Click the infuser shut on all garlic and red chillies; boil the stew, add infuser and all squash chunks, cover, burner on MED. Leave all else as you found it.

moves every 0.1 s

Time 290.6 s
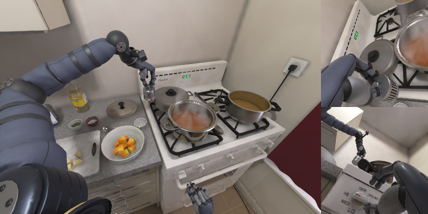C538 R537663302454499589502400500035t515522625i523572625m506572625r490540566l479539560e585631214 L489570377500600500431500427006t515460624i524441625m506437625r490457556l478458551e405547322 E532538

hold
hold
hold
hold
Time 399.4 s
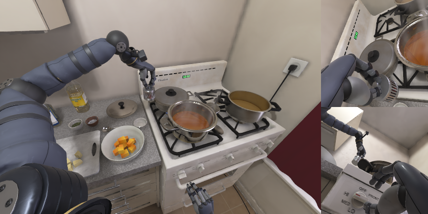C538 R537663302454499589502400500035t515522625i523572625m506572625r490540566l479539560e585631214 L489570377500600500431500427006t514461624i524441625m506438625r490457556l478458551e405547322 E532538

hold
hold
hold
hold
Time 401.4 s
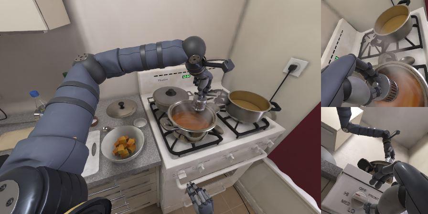C538 R537663302454499589502400500035t515522625i523572625m506572625r490540566l479539560e584631214 L549572357500600500432500426006t514460624i523441625m506437625r490457556l478458551e450536339 E532538

L524529492
L509539497
L501541499
L498538500e498516503
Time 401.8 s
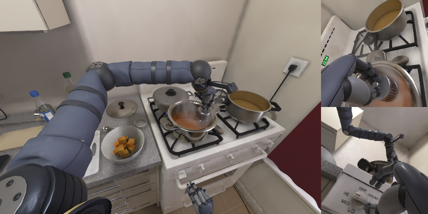C539 R537663302454499589502400500035t515522625i523572625m506572625r490540566l479539560e585631214 L554589356500600500433500426006t514460624i523441625m506437625r490457556l478458551e456542341 E532538

L499532500e498513502
L500527499e499510501
L500526499500499500500
L500523500
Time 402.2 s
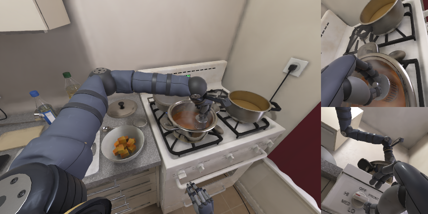C538 R537663302454499589502400500035t515522625i523572625m506572625r490540566l479539560e584631214 L553601356500600500433500426006t514460624i523441625m506437625r490457556l478458551e455547341 E532538

L500514500
L499504500
hold
hold
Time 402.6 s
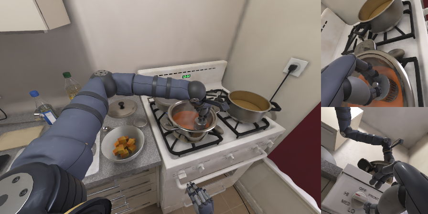C538 R537663302454499589502400500035t515522625i523572625m506572625r490540566l479539560e585631214 L553603356500600500433500426006t514460624i523441625m506437625r490457556l478458551e456549342 E532538

hold
L500500500
hold
L500500501
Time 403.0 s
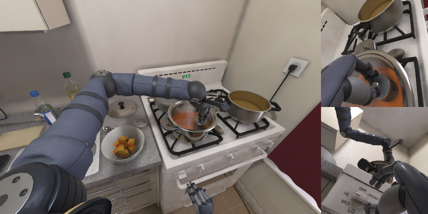C538 R537663302454499589502400500035t515522625i523572625m506572625r490540566l479539560e585631214 L553603356500600500433500426006t514460624i523441625m506437625r490457556l478458551e456549342 E532538

hold
hold
hold
L499501499
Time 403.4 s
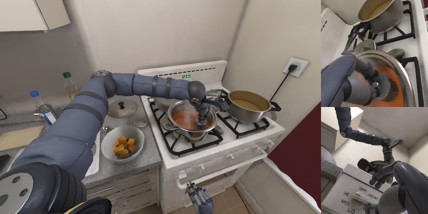C538 R537663302454499589502400500035t515522625i523572625m506572625r490540566l479539560e585631214 L553604356500600500433500426006t514460624i523441625m506437625r490457556l478458551e456550342 E532538

L499503499
L500505500
L500505500
L500505499
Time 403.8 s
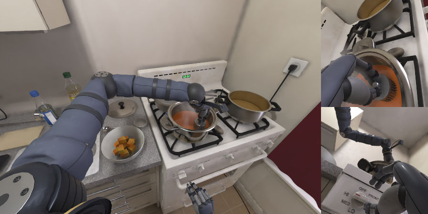C538 R537663302454499589502400500035t515522625i523572625m506572625r490540566l479539560e585631214 L553606356500600500433500426006t514460624i523441625m506437625r490457556l478458551e455551342 E532538

L500505499
L500505500
L500507500
L500509500
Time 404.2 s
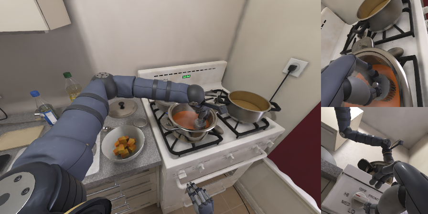C538 R537663302454499589502400500035t515522625i523572625m506572625r490540566l479539560e585631215 L553607356500600501433501426006t514461624i523441625m506438625r490457556l478458551e456552342 E532538

L501500501 B500500500
hold
hold
hold
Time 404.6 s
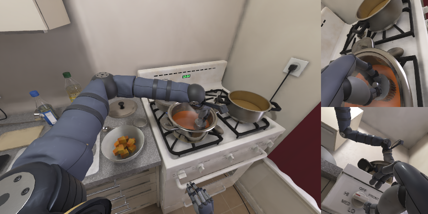C538 R537663302454499589502400500035t515522625i523572625m506572625r490540566l479539560e585631214 L553606356500600500433500426006t514461624i523441625m506438625r490457556l478458551e456551342 E532538

hold
hold
Lt501490497i499504499m500505499
Lt500499500i500500501m500501500
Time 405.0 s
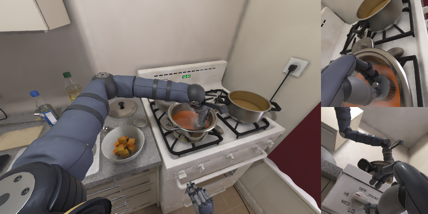C538 R537663302454499589502400500035t515522625i523572625m506572625r490540566l479539560e585631214 L553606356500600500433500426007t514461624i523441625m506437625r490457556l478458551e456551342 E532538

Lt500501500i500499500m500498500
Lt500502500i500497500m500497500
Lt500503499i500496499m500496499
Lt500511500i500491500m500492500r500501502l500501501
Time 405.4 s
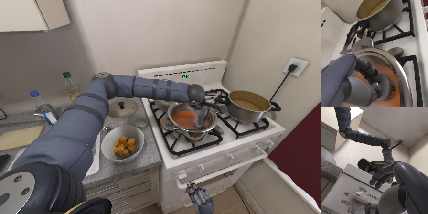C538 R537663302454499589502400500035t515522625i523572625m506572625r490540566l479539560e585631214 L553607356500600500433500426017t514466624i523436625m506433625r490457556l478458551e456551342 E532538

Lt501514499i500491500m500491500r500502504l501502505
Lt501510500i500492501m501493501r500501503l500501504
Lt501506500i500495501r500501506l501502504
Lt500500501i500496500m501499500l500501504
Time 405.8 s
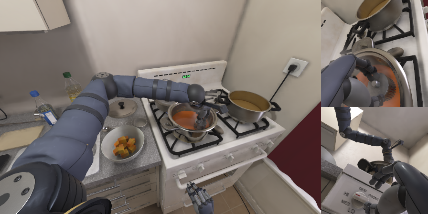C538 R537663302454499589502400500035t515522625i523572625m506572625r490540566l479539560e585631214 L553606356500600500433500426034t515477624i523429625m506426625r490459562l479461556e456551342 E532538

Lt500499500r500501505l501501504
Lt500498500m500501500r500500502l500500502
Li501499501r500500502l500500502
Li501501501m500503500
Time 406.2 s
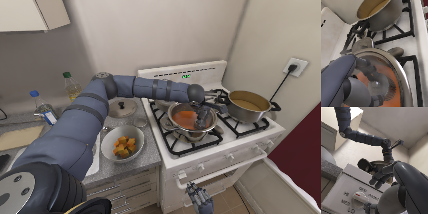C538 R537663302454499589502400500035t515522625i523572625m506572625r490540566l479539560e585631214 L553606356500600500433500426033t515475624i524427625m507427625r490460566l478461559e456551342 E532538

Li500504500m500505500
Lt500495499i499502499m500502499l501500500
Lt501488498i499505499m499504499r500500497l501499498
Lt501482495i499508498m499506498l501500497
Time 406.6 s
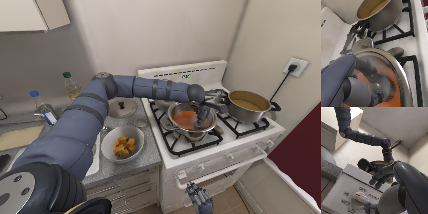C538 R537663302454499589502400500035t515522625i523572625m506572625r490540566l479539560e585631214 L553606356500600500433500426021t516467623i523431625m506432624r490460564l479461559e456551342 E532538

L499489500t501487496r500500497l501500497
L499469500t499511502i501498501m500498501r500500502l500500502
L492459497500503501500t499517504m501496502r500500502l500500502
L481466491500507502500t499514504r500500502
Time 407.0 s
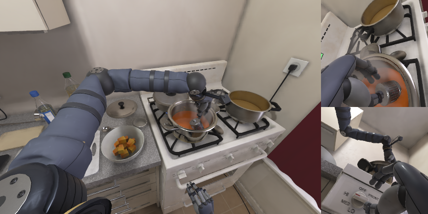C538 R537663302454499589502400500035t515522625i523572625m506572625r490540566l479539560e584631214 L550594355499600500431499428026t515473624i524432625m506432625r490460565l479461559e454547341 E532538

L470477487500510503500t500505501r500500501l500500501e470486495
L461487484499513505500
L457494482499515506500
L456496481500516506500
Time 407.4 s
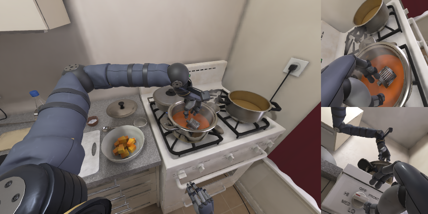C538 R537663302454499589502400500035t515522625i523572625m506572625r490540566l479539560e585631214 L533589348492600501418494443029t515475624i524431625m507431625r490460566l479461560e439543339 E532538

L466497485500512504500
L484499493499506502500
L497500499
hold
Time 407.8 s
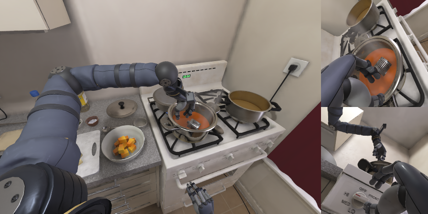C538 R537663302454499589502400500035t515522625i523572625m506572625r490540566l479539560e585631214 L527588345490599501414492450029t515475624i524431625m507431625r490460566l479461560e430544336 E532538

hold
hold
Lt500504501i500495502m500498501r500500501
Lt500515502i499482503m499489502r500501514l501501504
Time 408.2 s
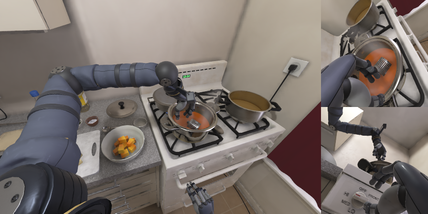C538 R537663302454499589502400500035t515522625i523572625m506572625r490540566l479539560e585631214 L527588345489599501414491450034t515478625i524428627m507430626r490460567l479461560e430544336 E532538

Lt500525501i498475501m499480502r498490539l501500525
Lt500528498i497471496m498469499r497461552l497477545
Lt500521497m498475498r496436538l491443539
Lt500513497i499490498m499484498r499452516l493441517
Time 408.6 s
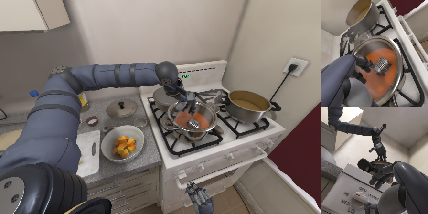C538 R537663302454499589502400500035t515522625i523572625m506572625r490540566l479539560e585631214 L527588345489599501414491450096t515508624i521396624m504398626r486411624l473422610e430544336 E532538

Li500497499r501476500l497465498
Lt500503499i500499500r501489498l501487495
Lt500499501i500501501m499500500r500494499l500497499
L491500496500504502500t500486501i500514501m500509499r500507499l500516504
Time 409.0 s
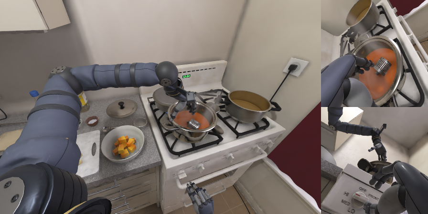C538 R537663302454499589502400500035t515522625i523572625m506572625r490540566l479539560e585631214 L526588345489599501413491451096t515511623i521395625m504395625r487396622l472401605e430544336 E532538

L478501490500511504500t500484501i500515501m500511499r500511500l500507503
L470501486500515505500i500511500m500512500r500511500l500507502
L467501485500516505500t500490500i500510500m500513501r500512500l500507501
L468501486500517506500t500487500i500512500m500513500r500511500l500514501
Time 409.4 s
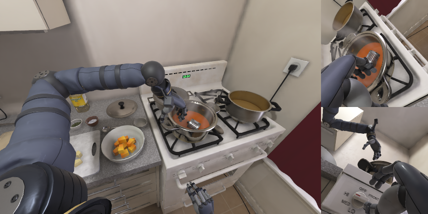C538 R537663302454499589502400500035t515522625i523572625m506572625r490540566l479539560e585631214 L513589339482598505405484471065t515493624i521414626m504412626r487413622l472416609e421546332 E532538

L469502486499517506500t500487500i500511500m500512500r500511500l500506500
L469502485499516506500t500490500m500511500r500511500l500504500e477501486
L468502485500516506500t500497500m500501500r500507500
L468502486500516506500i500504500m500503500l500502500
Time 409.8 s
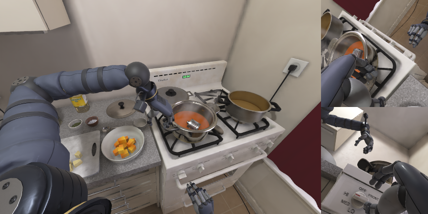C538 R537663302454499589502400500035t515522625i523572625m506572625r490540566l479539560e584631214 L497590332475596511403475499045t515482624i521423626m504421625r487424622l472422609e408548324 E532538

L468502486499516506500t500498500r500501500
L469502486499516506500t501490498i500507499m500505499
L470503486499516506500t500498500i500502500m500501500
L474508487500516507500t500502500i500499500m500501500
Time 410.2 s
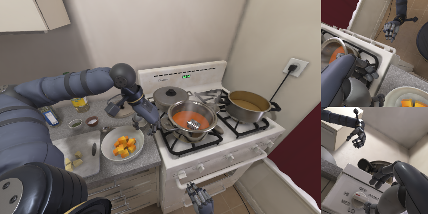C538 R537663302454499589502400500035t515522625i523572625m506572625r490540566l479539560e584631214 L485591327471594516407468519036t515477624i521428625m504425625r487425622l472423609e401550319 E532538

L478513489500517507500
L484520493499517506500
L490526495499516506500
L495531497500516506500
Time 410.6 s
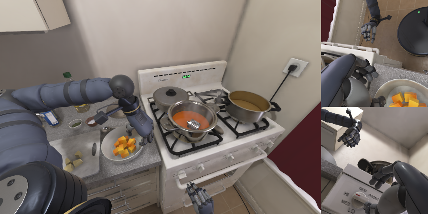C538 R537663302454499589502400500035t515522625i523572625m506572625r490540566l479539560e585631214 L479601324467591524419460542040t515481624i521426625m504425625r487425622l472423609e399553316 E532538

L498534498500516506500
L498535498500516506500
L498535498500516505500
L499525498500512503500
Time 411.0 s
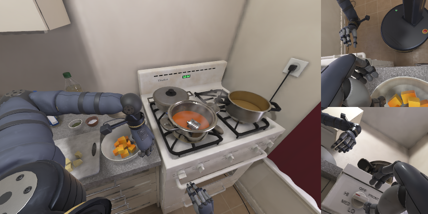C538 R537663302454499589502400500035t515522625i523572625m506572625r490540566l479539560e584631214 L478616324466588532435453560040t515481624i521426625m504425625r487425622l472423609e402555320 E532538

L500510499500505502500
L500502500
L500500500
Li500501500r500502500l500501500
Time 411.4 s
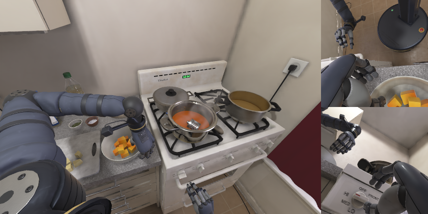C538 R537663302454499589502400500035t515522625i523572625m506572625r490540566l479539560e584631214 L478617324466588533437453561040t515481624i521426625m504425625r487425622l472423609e403556321 E532538

L499506501500500499500t500499500r500505500l500504500
L498518502t501488498i500507499m500503499r500504500e498501499
L497524502t500497500i500503500m500504500e499502500
L498522503t500490498i500506499m500503500
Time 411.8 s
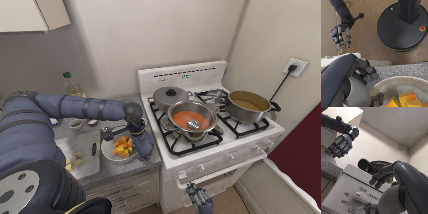C538 R537663302454499589502400500035t515522625i523572625m506572625r490540566l479539560e584631214 L477625325466588533436453561030t516474623i521430625m504428625r487429622l472427609e403557321 E532538

L498520502t502478494i499512497m500507499
L498519502t500498500i500502500m500501500
L498514501t499510503i500495502
L499506500t498516504i501492502
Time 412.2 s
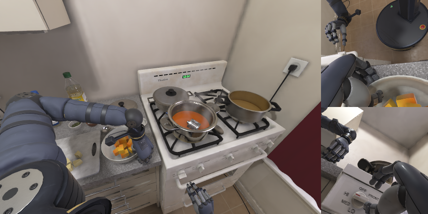C538 R537663302454499589502400500035t515522625i523572625m506572625r490540566l479539560e585631214 L476632326466588533436453561029t515474624i521431626m504430625r487429622l472427609e403559321 E532538

Lt499508502
Lt500499500i500501500r500502500l500501500
Lt500493500i500505500m500504501r500506500l500505500
Li500505500
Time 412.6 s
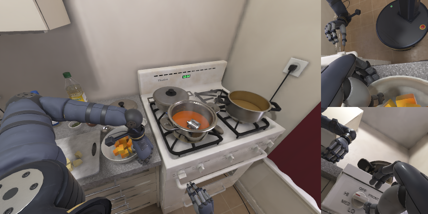C538 R537663302454499589502400500035t515522625i523572625m506572625r490540566l479539560e585631214 L476632326466588533436453561025t515472625i521434626m504432626r487433622l472430609e403559321 E532538

Lt500495500i500506500m500505500r500506500l501505500
Lt500495500i500506500m500506500r500506500l501505500
Lt500495500i500506500m500506500r500506500l500505500
Lt500495500i500506500m500505500r500506500l500505500
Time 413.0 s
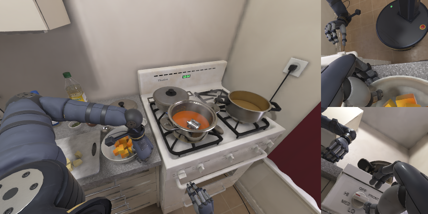C538 R537663302454499589502400500035t515522625i523572625m506572625r490540566l479539560e585631214 L476632326467588533436453561010t515465625i521442626m504440626r487441622l472437609e403559321 E532538

Lt500495500i500506500m500506500r500506500l500505500
Lt500495500i500506500m500506500r500506500l500505500
Lt500495500i500506500m500506500r500506499l500505500
Lt500495499i500501499m500506499l500505500
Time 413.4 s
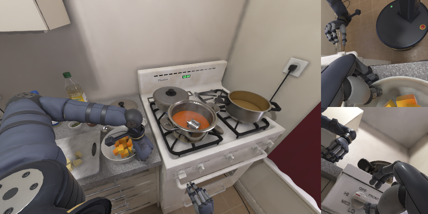C538 R537663302454499589502400500035t515522625i523572625m506572625r490540566l479539560e585631214 L476632326467588533436453561001t515462625i521446627m504445626r487448622l472442609e403559321 E532538

Lt501490496i499507497m500503498r500505500l500508500
Lt503474488i498514493m500506496
Lt505463479i498522490m501510494
Lt506462478i499523489m501511494
